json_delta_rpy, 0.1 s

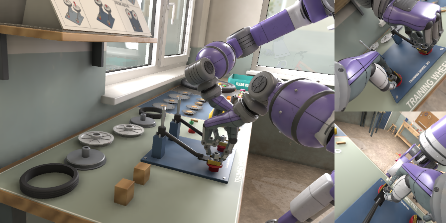R 295 -74 60, 0 0 -100, -97 -26 0, 15, tips 15 26 124, 15 68 125, 6 43 74, -10 40 66. L 297 75 59, 0 0 -100, -96 27 0, 15, tips 15 -25 124, 15 -68 126, 6 -44 74, -10 -40 66. Base. Camera 231 756 349, 29 -92 -27, -94 -33 10

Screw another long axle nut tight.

{"right": {"position": {"x": 0.4, "y": -0.9, "z": -1.0}, "grip": 0.12, "thumb": {"thumb_x": 0.1, "thumb_y": 4.1, "thumb_z": 0.0}, "index": {"index_x": 0.1, "index_y": -3.7, "index_z": 0.0}}, "left": {"position": {"x": -1.2, "y": 0.5, "z": -0.1}, "rotation": {"roll": 0.0, "pitch": 0.0, "yaw": 0.5}, "grip": 0.12, "thumb": {"thumb_x": -0.8, "thumb_y": -3.2, "thumb_z": 1.0}, "index": {"index_x": -0.2, "index_y": 4.0, "index_z": 0.0}}}
